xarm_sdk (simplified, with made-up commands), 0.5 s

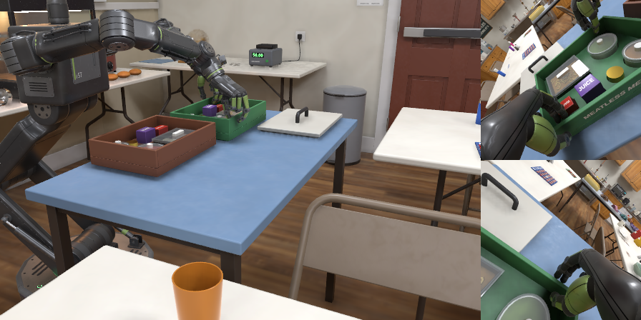R 609 11 70, 1 -2 -100, 98 -19 1, 22, tips 15 28 124, 24 65 125, 6 65 125, -10 40 66, -21 39 60. L 445 258 67, 1 0 -100, -98 21 -1, 22, tips 15 -29 124, 24 -66 125, 6 -65 125, -10 -40 66, -21 -39 59. Base. Camera 960 -1309 417, -23 91 -34, 97 24 -1
right.set_servo_cartesian([608.7, 11.4, 69.7, 179.5, 0.9, 78.8])
right.set_gripper_position(199)
right.move_thumb(14.6, 27.8, 124.0)
right.move_index(23.6, 65.4, 125.2)
right.move_middle(6.5, 65.3, 125.3)
right.move_ring(-10.1, 40.1, 66.0)
right.move_little(-21.4, 38.9, 59.7)
left.set_servo_cartesian([444.6, 258.0, 66.8, -179.6, 0.1, -102.0])
left.set_gripper_position(196)
left.move_thumb(15.2, -28.5, 123.8)
left.move_index(24.1, -65.9, 125.2)
left.move_middle(6.2, -65.4, 124.9)
left.move_ring(-9.8, -40.1, 65.8)
left.move_little(-21.3, -38.6, 59.1)
base.move(0.0, 0.0, 0.0)

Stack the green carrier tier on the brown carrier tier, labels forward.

right.set_servo_cartesian([608.6, 11.5, 69.6, 179.5, 1.0, 78.8])
right.set_gripper_position(64)
right.move_thumb(14.7, 33.8, 124.0)
right.move_index(23.6, 56.7, 125.2)
right.move_middle(6.5, 55.1, 125.4)
right.move_ring(-10.1, 40.0, 65.9)
right.move_little(-20.6, 39.1, 59.2)
left.set_gripper_position(79)
left.move_thumb(15.3, -33.4, 123.8)
left.move_index(24.2, -56.3, 125.3)
left.move_middle(6.2, -57.2, 125.0)
left.move_ring(-9.8, -40.1, 65.1)
left.move_little(-21.1, -38.6, 59.2)
base.move(0.0, 0.1, 0.0)
